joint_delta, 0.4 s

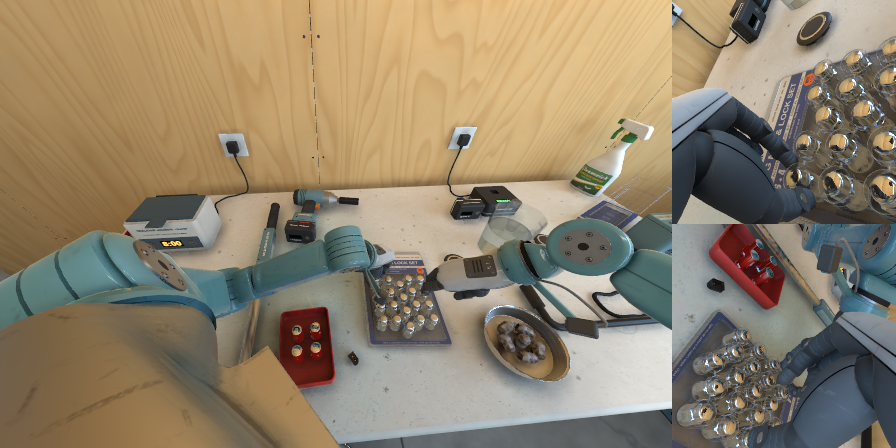R joints 97 14 -91 84 112 -57 -69, 478 72 133, 20 14 -97, -59 81 0, 28, tips 15 17 124, 15 77 126, 7 43 74. L joints 23 32 -26 132 11 -93 38, 465 215 49, 3 4 -100, -100 -1 -3, 12, tips 17 -28 124, 18 -64 126, 6 -45 62. Torso joints 215. Base. Head 45 43. Camera 167 59 533, 52 52 -68, 71 -71 0

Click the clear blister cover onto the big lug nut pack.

R514583518527536455452512t500492500i500508500m500500500 L510505492504505489507504t500502500i499496500m500500500 B500500500
